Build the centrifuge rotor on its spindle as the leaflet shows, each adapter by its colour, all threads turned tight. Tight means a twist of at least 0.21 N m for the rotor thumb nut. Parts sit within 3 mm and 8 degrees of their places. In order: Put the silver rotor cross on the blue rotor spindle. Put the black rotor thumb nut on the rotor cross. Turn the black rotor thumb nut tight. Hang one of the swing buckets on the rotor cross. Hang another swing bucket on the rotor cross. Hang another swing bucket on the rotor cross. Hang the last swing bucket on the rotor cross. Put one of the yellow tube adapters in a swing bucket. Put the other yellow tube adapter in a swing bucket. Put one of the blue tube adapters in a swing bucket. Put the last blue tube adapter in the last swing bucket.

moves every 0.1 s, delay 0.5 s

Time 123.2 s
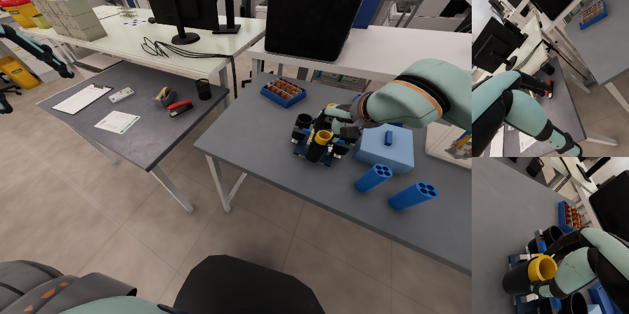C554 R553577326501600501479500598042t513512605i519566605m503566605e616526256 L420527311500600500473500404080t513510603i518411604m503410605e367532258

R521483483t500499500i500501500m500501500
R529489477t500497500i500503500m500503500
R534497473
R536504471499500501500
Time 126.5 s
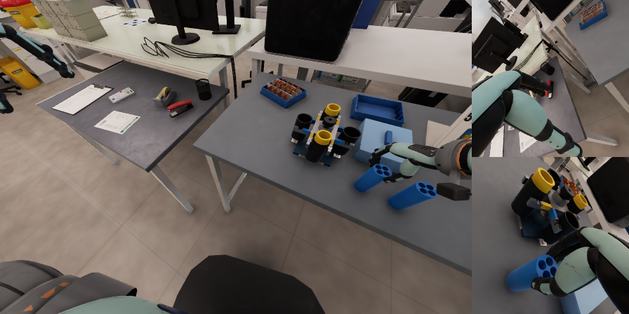C554 R584585303500600500479500598031t513518604i518562605m504561605e628526219 L420527311500600500473500404080t513510603i518411604m503410605e367532258

R492462530500509500500t501518495i499487497m501494498e492489535
R490469538501511500500t502524493i499483496m501492498e489492543
R488477540501511500500t502528491i499481494m501490497e485492545
R489485539501511500500t503531489i499478493m500489496
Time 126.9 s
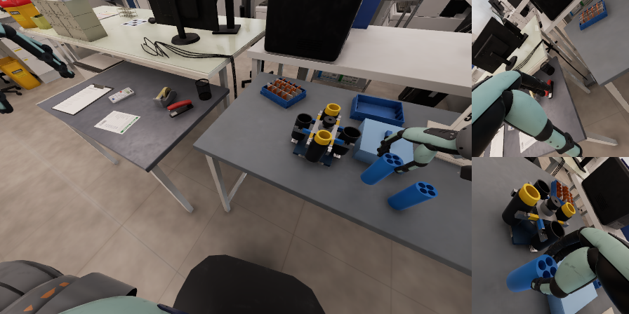C553 R583571305500600500482500598032t513517605i518562605m503561605e627523221 L420527311500600500473500404080t513510603i518411604m503410605e367532258

R492494530501509499500
R495503519501506499500i499480494m500490497
R498505509t503529490
R500502502501501500500t502527491i499482494m501491497
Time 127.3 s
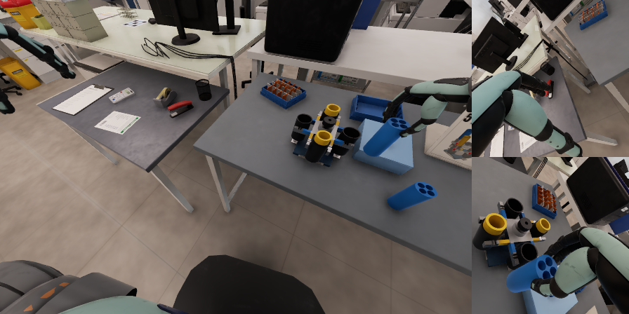C553 R579556320500600500496500600032t513517604i518561605m504561605e623519238 L420528311500600500473500404080t513510603i518411604m503410605e367532258

R501500499t502524492i498483495m501492497
Rt502522494i498485496m501492498
Rt502521494m501493498
R500502498501499500500t502522494
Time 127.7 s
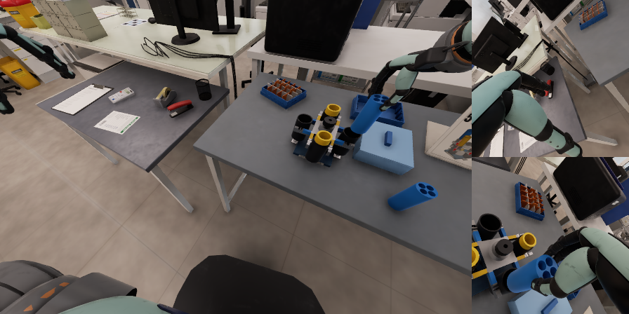C554 R576555332500600500507500600031t513518604i519561605m503561605e618518248 L420528311500600500473500404080t513510603i518411604m503410605e367532258

R500505498501498499500
R501507498t502524493i500484496m500492498
R501509498500499500500
R500513499t502526492i500483495
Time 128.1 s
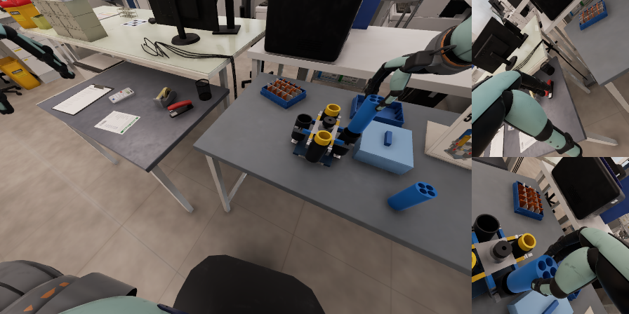C553 R576556332500600500508500600032t512517604i518561605m503561605e618518248 L420528311500600500473500404080t513510603i518411604m503410605e367532258

R500516499
R500520499
R500525499t502524493
R500524499
